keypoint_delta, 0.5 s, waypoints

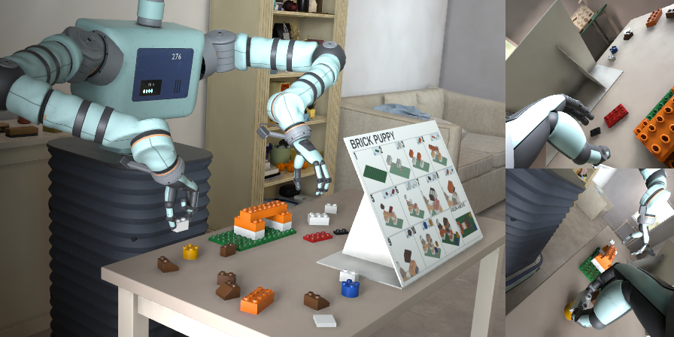R -124 393 1251, 0 100 -1, 64 1 77, 17, tips 13 16 105, 14 55 105, 5 37 54. L 148 365 1461, 0 100 0, -71 0 70, 46, tips 12 -10 104, 17 -68 105, 3 -68 105. Base. Camera 467, 1 22 98, 100 -5 0

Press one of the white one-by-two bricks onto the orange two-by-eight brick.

R520497515511499512494499487t502520495i502482494m500500499 L500500500503500497497500503t500500500i500500500m500500500 B500500500
